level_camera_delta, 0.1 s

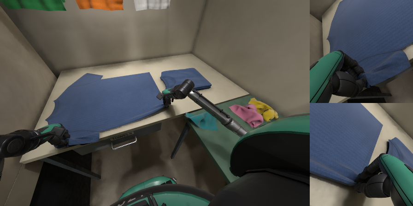R 80 461 420, 1 100 0, -35 0 94, 0, tips 14 41 125, 21 52 126, 4 51 125, -12 47 122, -28 49 110. L -365 444 176, 2 100 -6, 35 -7 -93, 0, tips 15 -46 122, 19 -60 126, 3 -53 124, -12 -50 122, -28 -52 109. Base. Head -20 43. Camera 1345, 2 73 68, 100 -3 0

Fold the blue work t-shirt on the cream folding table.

R497491510498501499500t505536482i498479490m501492496r500500500l500500500 L493479518500500500500t504478488i500521492m501505497r500499500l500500500 B500500500
